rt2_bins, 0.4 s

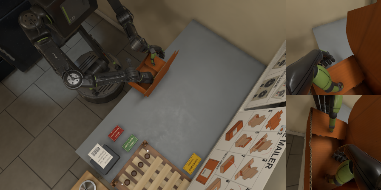R 544 11 819, -3 -5 -100, 54 84 -6, 52, tips 15 14 124, 21 81 126, 4 80 125, -13 81 122, -27 83 109. L 535 167 860, 45 -12 -89, -13 -99 6, 66, tips 16 -4 124, 21 -85 125, 4 -85 125, -13 -86 122, -27 -87 109. Base. Camera 802 -403 1982, -17 27 -95, 80 60 3

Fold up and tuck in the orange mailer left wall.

0 128 128 128 128 128 128 114 128 128 128 128 128 128 128 128 128 128 128 128 128 128 128 125 130 128 131 127 130 100 129 128 128 128 132 128 128 132 128 128 132 128 128 133 128 128 128 128
